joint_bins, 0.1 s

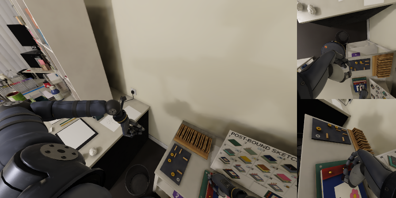R joints 2 48 -38 100 49 -36 -15, 409 -223 55, 1 0 -100, 72 69 1, 5, tips 18 32 107, 18 60 108, 6 44 67, -10 42 60, -22 40 54. L joints 29 83 -48 132 83 -59 156, 388 235 305, 33 -81 -49, 19 -45 87, 17, tips 15 -31 125, 24 -62 126, 6 -63 125, -10 -40 66, -21 -39 60. Torso joints 867. Base. Camera 125 41 809, 67 37 -64, 48 -88 0

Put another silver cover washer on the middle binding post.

128 127 127 126 128 129 127 5 128 128 128 128 128 128 128 128 128 128 128 128 128 128 128 128 128 128 128 128 128 128 44 128 128 128 128 128 128 128 128 128 128 128 128 128 128 128 128 128 128 128
